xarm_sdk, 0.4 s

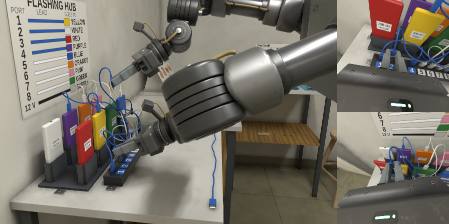R 649 -8 253, 79 29 -54, 34 -94 0, 11. L 631 59 78, 90 -4 -43, -5 -100 0, 15. Base. Camera 416 777 394, 11 -95 -28, -99 -11 0
right.set_servo_cartesian([649.0, -7.5, 253.2, -179.9, -57.5, 19.9])
right.set_gripper_position(87)
left.set_servo_cartesian([630.7, 59.4, 77.5, 179.4, -64.6, -2.1])
left.set_gripper_position(114)
base.move(0.0, 0.0, 0.0)

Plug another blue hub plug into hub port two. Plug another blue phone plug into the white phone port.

right.set_servo_cartesian([649.2, -7.3, 253.1, -179.9, -57.5, 19.9])
right.set_gripper_position(2)
left.set_servo_cartesian([631.8, 51.7, 61.6, 179.6, -65.1, -2.2])
left.set_gripper_position(0)
